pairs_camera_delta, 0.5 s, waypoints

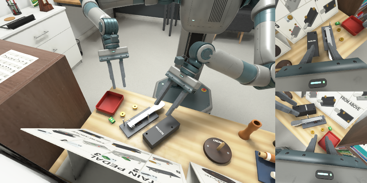R -85 -29 684, 15 97 18, -98 18 -13, 35. L 106 67 616, -49 81 31, -59 -57 57, 59. Base. Camera 590, -3 -68 -73

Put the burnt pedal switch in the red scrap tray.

R: position x=+0 y=+0 z=+0 rotation rx=-0.1 ry=+0.0 rz=+0.1 | L: position x=-32 y=-15 z=+36 rotation rx=+0.5 ry=+0.4 rz=-0.3 grip=-17 | base forward=+0 left=+0 turn_left=+0.0
